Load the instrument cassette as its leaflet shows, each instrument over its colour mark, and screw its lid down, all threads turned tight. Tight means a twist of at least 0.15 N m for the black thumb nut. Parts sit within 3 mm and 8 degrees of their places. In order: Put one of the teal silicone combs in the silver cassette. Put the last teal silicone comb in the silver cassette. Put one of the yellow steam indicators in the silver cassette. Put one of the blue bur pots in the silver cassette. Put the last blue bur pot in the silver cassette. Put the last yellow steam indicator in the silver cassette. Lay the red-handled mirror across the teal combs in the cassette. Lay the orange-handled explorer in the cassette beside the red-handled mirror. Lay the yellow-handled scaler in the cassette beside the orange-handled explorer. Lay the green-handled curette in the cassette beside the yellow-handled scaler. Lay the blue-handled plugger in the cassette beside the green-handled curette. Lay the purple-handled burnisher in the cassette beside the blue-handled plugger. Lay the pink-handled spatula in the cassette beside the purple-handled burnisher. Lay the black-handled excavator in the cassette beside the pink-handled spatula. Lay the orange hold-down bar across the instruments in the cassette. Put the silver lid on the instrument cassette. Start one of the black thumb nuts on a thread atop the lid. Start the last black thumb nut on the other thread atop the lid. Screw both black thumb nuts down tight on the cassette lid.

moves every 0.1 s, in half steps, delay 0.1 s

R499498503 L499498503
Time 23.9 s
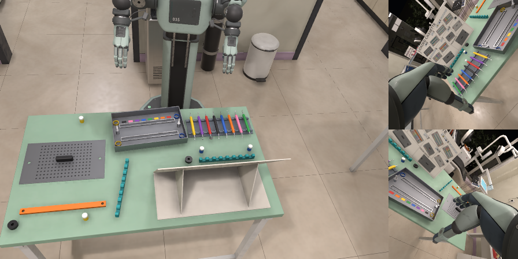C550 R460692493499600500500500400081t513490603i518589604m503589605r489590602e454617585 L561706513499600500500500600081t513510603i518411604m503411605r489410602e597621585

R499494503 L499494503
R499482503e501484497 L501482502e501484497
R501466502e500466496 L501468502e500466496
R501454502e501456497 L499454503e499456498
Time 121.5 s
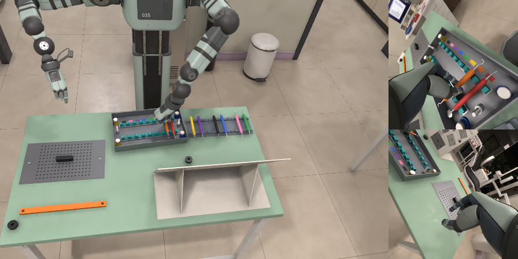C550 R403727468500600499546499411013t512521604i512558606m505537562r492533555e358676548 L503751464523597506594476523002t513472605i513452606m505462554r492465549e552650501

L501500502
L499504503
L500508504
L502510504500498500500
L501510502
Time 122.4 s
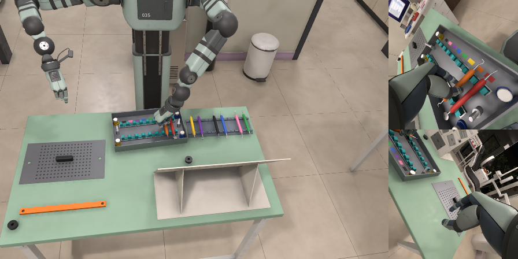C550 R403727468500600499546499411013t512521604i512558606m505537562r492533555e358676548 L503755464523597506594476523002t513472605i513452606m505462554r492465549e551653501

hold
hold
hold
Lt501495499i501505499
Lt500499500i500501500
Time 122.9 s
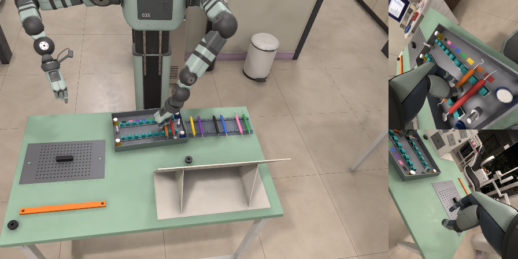C550 R403727468500600499546499411013t512521604i512558606m505537562r492533555e358676548 L503756464523597506594476523002t513471605i513452606m505462554r492465549e551654501

Lt500501500i500499500
hold
Lt500501500
Lt500501500i500499500
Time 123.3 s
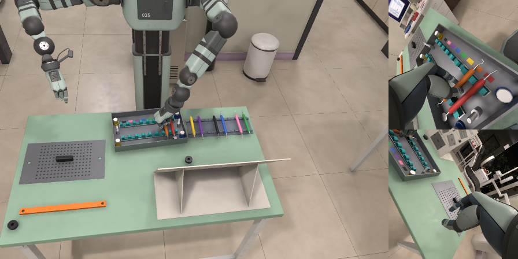C550 R403727468500600499546499411013t512521604i512558606m505537562r492533555e358676548 L503756464523597506594476523004t512473605i513450606m505462554r492465549e551654501

Lt500505499i499496499
Lt500503499i499495499m500500502r500501503
Lt500501499i499497499m500502504r500501504
Li500499500m500501503r500501505
L501492502m500500502r500501504
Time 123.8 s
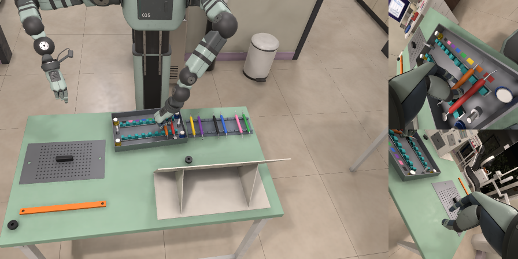C550 R403727468500600499546499411013t512521604i512558606m505537562r492533555e358676548 L503756464523597506594476523009t512476604i513446605m505463556r492466551e551654501

L501474502i500501500m500500502
L504454503
L506438503m500500502
L516438505498500501500m500500502
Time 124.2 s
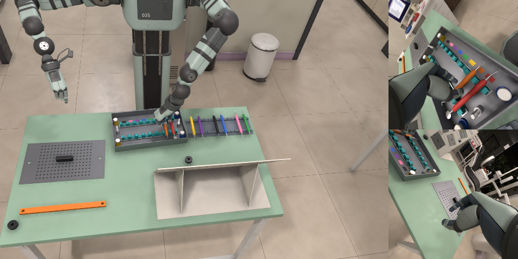C550 R403727468500600499546499411013t512521604i512558606m505537562r492533555e358676548 L503749464523597506594476523008t512475604i513446605m506464559r492467555e552647502

L538456507497502504500e541474517
L564476510498506505500m500500502
L584490510498508510500m500500502
L596496511497508511500
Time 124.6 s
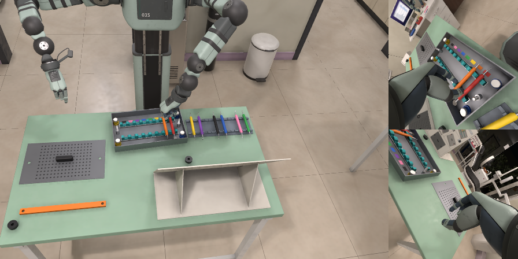C550 R403727469500600499546499411013t512521604i512558606m505537562r492533555e358676548 L510741465521598504595479522007t512475604i513446605m506464560r492467555e560643505

L595500514498508510500
L580508510497508508500
L554526508498504505500
L532538506499502503500
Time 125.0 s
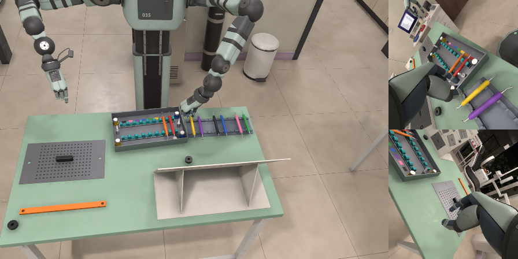C550 R403727469500600499546499411013t512521604i512558606m505537562r492533555e358676549 L531743467513599501598487516007t512475604i513447605m506464562r492467555e575644512

L513540502
L503530501
L501518502
L502506504
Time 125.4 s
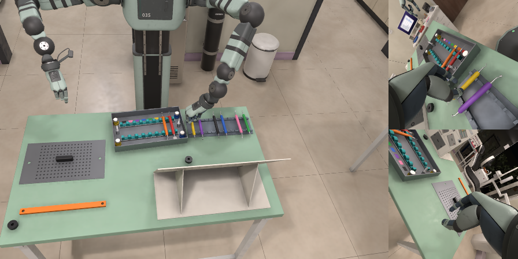C550 R403727468500600499546499411013t512521604i512558606m505537562r492533555e358676548 L533750468513599501598487515007t512475604i513447605m506464562r492467555e575648511

L502502504
hold
hold
hold
